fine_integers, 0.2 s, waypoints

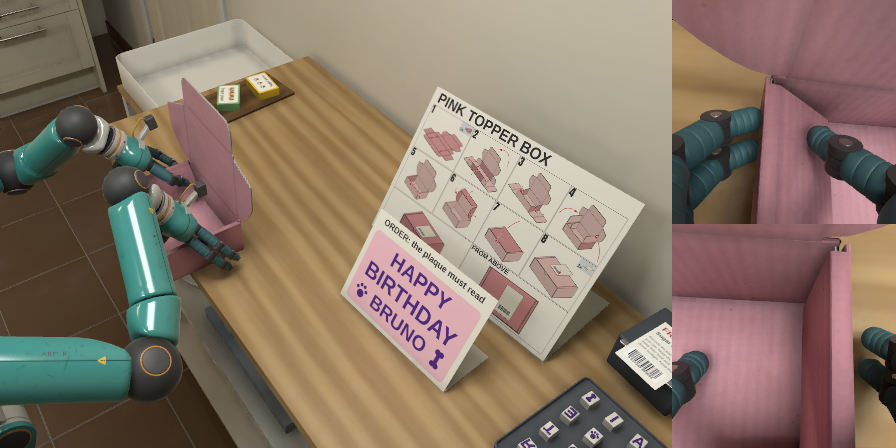R 577 -86 23, 53 -2 -84, 8 -99 8, 100, tips 0 -59 145, 12 58 147, -12 58 147. L 597 104 51, 66 -11 -74, -1 -99 14, 28, tips 0 23 144, 12 -21 145, -12 -23 145. Base. Camera 282 -934 912, 41 59 -69, 83 -56 0
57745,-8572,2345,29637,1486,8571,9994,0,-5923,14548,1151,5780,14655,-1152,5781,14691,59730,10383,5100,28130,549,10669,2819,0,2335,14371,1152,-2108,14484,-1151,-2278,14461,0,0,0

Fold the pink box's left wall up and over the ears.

57652,-8548,1236,29349,1741,8212,10180,0,-6093,14572,1151,5737,14634,-1151,5820,14685,60092,10371,3668,29252,-315,11648,433,0,1128,14022,1151,-874,14194,-1151,-846,14172,4,7,-3
